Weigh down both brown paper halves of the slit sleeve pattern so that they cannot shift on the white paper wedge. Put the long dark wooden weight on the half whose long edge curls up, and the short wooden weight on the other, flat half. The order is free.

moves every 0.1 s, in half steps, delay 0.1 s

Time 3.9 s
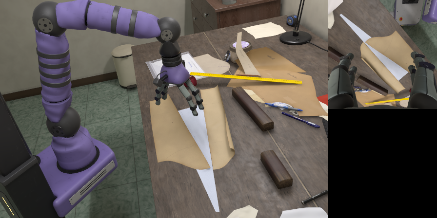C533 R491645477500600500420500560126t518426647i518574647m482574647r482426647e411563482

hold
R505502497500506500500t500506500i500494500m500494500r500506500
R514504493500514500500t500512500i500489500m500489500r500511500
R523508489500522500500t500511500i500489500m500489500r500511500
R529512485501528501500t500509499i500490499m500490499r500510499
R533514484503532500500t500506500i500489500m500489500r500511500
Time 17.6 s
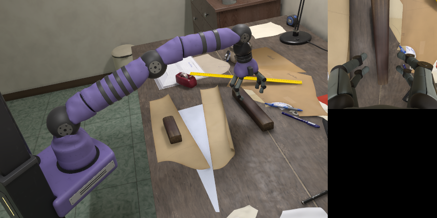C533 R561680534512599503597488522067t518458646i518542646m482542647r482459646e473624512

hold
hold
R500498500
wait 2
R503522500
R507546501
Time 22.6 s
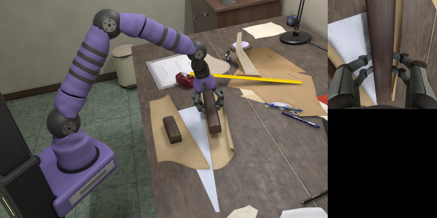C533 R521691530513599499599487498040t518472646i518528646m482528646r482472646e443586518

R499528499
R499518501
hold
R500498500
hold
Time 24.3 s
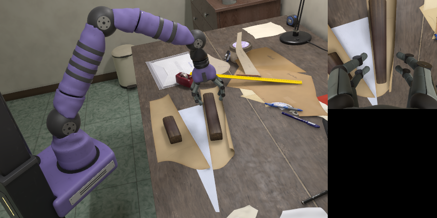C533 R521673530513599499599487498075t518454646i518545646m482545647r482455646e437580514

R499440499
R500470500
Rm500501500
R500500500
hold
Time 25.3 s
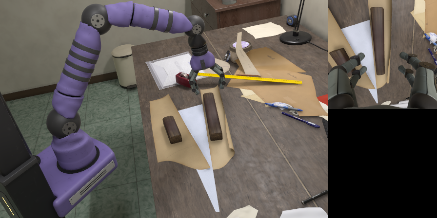C533 R521665530513599499599487498080t518452647i518548646m482548646r482452647e435578513

done
